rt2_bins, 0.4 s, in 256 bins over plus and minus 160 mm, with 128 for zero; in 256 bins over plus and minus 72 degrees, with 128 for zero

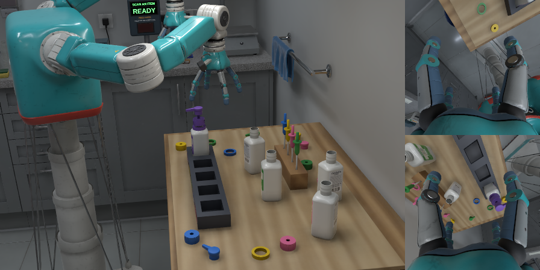R 412 -417 277, 1 3 -100, -2 100 3, 126, tips 0 -73 123, 72 0 123, 0 72 123, -72 0 123. L 416 -54 334, 0 0 -100, 0 -100 0, 126, tips 0 73 123, 73 0 123, 0 -73 123, -73 0 123. Base. Camera -89 -1730 730, 30 87 -38, 94 -34 -5

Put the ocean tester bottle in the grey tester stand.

0 134 135 126 125 128 130 0 128 128 128 128 128 128 128 128 128 128 128 128 128 128 128 128 128 128 0 128 128 128 128 128 128 128 128 128 128 128 128 128 128 128
